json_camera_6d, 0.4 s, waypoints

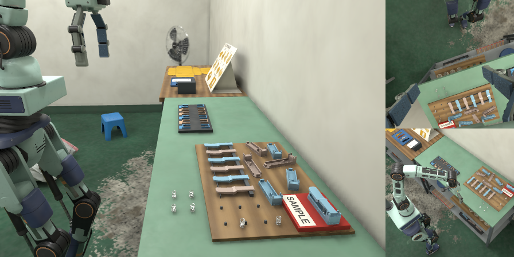R -244 -168 684, 0 93 37, 3 -37 93, 138. Base. Camera 435, 0 -93 -38
{"arm": {"position": [-0.244, -0.168, 0.684], "rotation": [-0.999, -0.008, 0.033, 0.033, -0.374, 0.927], "gripper": 0.138}, "base": [0.000, 0.000, 0.000]}

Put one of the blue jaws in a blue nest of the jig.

{"arm": {"position": [-0.244, -0.167, 0.683], "rotation": [-0.999, -0.009, 0.032, 0.034, -0.376, 0.926], "gripper": 0.138}, "base": [0.063, -0.058, 0.030]}
